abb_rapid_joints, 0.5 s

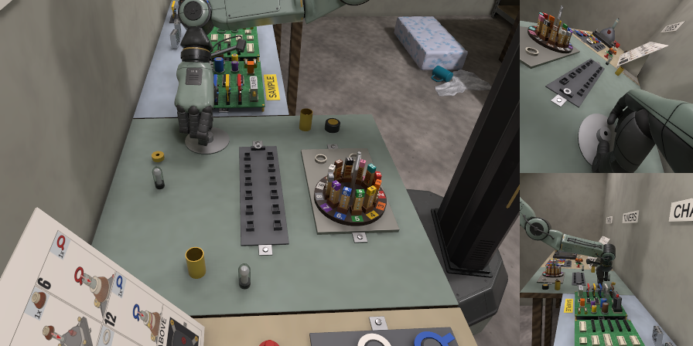R joints -9 40 42 40 -81 -92, 665 232 13, 0 5 -100, -9 99 5, 21, tips 22 28 129, 23 84 130, 8 53 90, -13 48 80. Torso joints 670. Camera 454 967 572, 9 -74 -66, -99 -12 1
MoveAbsJ [-9.1,40.4,41.5,40.5,-81.3,-92.2], vmax, fine, tool0;
g_MoveTo 21.2;
Set_thumb [22.3,28.0,128.9];
Set_index [22.8,84.0,130.3];
Set_middle [7.9,52.5,89.5];
Set_ring [-13.5,48.5,80.1];
Set_torso [670.0];

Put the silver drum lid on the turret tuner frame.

MoveAbsJ [-9.1,41.4,37.8,40.8,-79.2,-94.0], vmax, fine, tool0;
g_MoveTo 20.8;
Set_thumb [22.3,28.9,128.9];
Set_index [22.8,83.1,130.3];
Set_middle [7.9,52.5,88.9];
Set_ring [-14.2,48.5,79.7];
